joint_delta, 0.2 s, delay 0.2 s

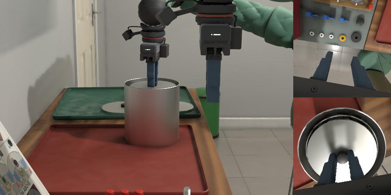R joints 108 24 -96 115 -76 88 -80, 604 63 182, 2 -5 -100, -17 -98 5, 23. L joints 43 113 -30 120 112 -95 18, 451 636 286, 0 0 -100, 1 -100 0, 38. Torso joints 489. Base. Camera 486 1470 479, 9 -97 -24, -100 -9 0

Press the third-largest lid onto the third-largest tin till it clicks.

R498496496503495501506478 L501501499501500500500500 B500500500
